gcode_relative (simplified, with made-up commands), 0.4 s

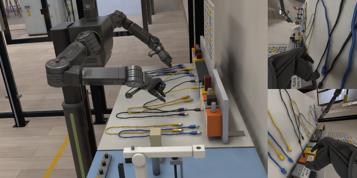R 419 -402 171, 64 2 -76, 0 100 3, 20, tips 13 17 105, 13 62 106, 5 37 62, -8 34 55, -18 32 50. L 445 373 53, 64 1 -77, -5 100 -3, 19, tips 12 -17 105, 13 -61 105, 6 -37 62, -9 -34 55, -18 -33 50. Base. Camera 476 -1630 721, -13 92 -38, 99 10 -10

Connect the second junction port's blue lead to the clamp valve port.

T1 G91 G1 X0.0 Y0.0 Z0.0 A0.0 B0.0 C0.0 S19.6
T2 G91 G1 X2.3 Y-1.4 Z-21.8 A0.0 B-0.4 C-1.0 S10.6
T2 M100 (thumb) -0.1 -6.7 0.4
T2 M100 (index) 0.1 4.9 0.0
